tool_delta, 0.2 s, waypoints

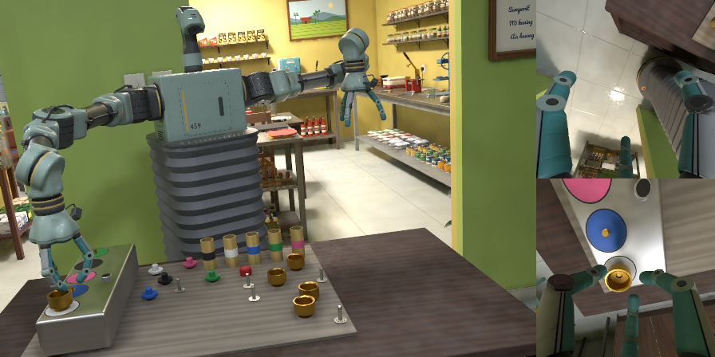R -463 407 967, 1 100 0, 78 0 -63, 50, tips 0 -39 147, 22 18 144, -19 26 145. L 269 223 1634, 0 100 0, -53 0 -85, 142, tips 0 82 147, 71 -41 147, -71 -41 147. Base. Camera 561, -2 23 97, 100 10 0

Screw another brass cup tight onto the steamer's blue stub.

R552526492500500450519t500495500i513504502m484498502 L501499501500500500500 B500500500
